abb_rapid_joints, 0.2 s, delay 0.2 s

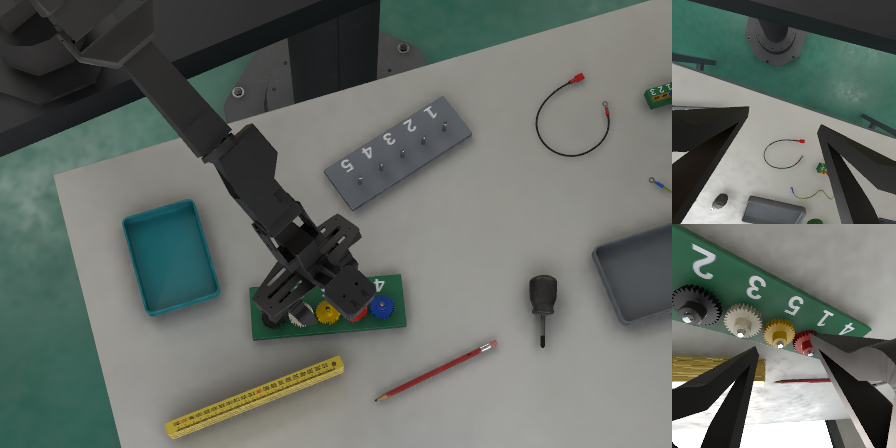R joints 20 35 82 1 42 -2, 587 -273 43, 33 14 -93, -37 93 1, 50. L joints 54 18 81 2 83 51, 314 112 176, -5 1 -100, 5 100 0, 66. Camera 951 -413 1416, -31 13 -94, 42 91 -1
T_ROB_R: MoveAbsJ [20.2,35.4,81.7,1.2,41.7,-2.0], vmax, fine, tool0;
T_ROB_R: g_MoveTo 49.8;
T_ROB_L: MoveAbsJ [53.7,17.9,81.2,2.0,82.7,50.6], vmax, fine, tool0;
T_ROB_L: g_MoveTo 66.0;

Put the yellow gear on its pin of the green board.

T_ROB_R: MoveAbsJ [20.2,30.3,77.8,0.9,53.2,-1.4], vmax, fine, tool0;
T_ROB_R: g_MoveTo 65.9;
